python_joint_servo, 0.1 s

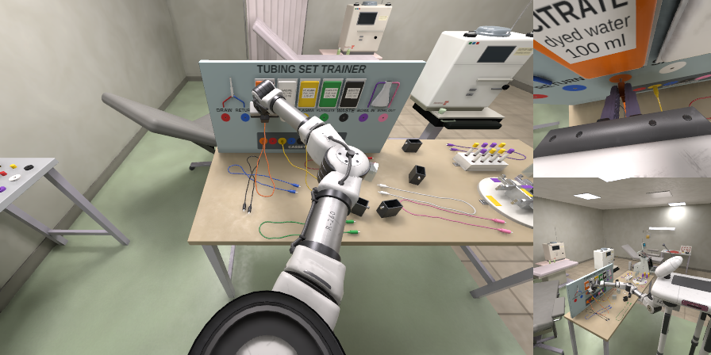R joints 33 93 -85 66 -114 62 38, 1027 8 209, 67 1 -74, 1 -100 0, 11. Torso joints 681. Base. Head 0 45. Camera 251 0 625, 71 0 -71, 0 -100 0
arm.servo_j([0.568, 1.630, -1.477, 1.157, -1.985, 1.078, 0.671])
arm.gripper.move(0.011)
torso.move(0.681)
base.move(0.000, 0.000, 0.000)
head.move(0.001, 0.786)

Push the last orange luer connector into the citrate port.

arm.servo_j([0.549, 1.627, -1.477, 1.119, -1.981, 1.068, 0.651])
arm.gripper.move(0.000)
head.move(0.003, 0.786)
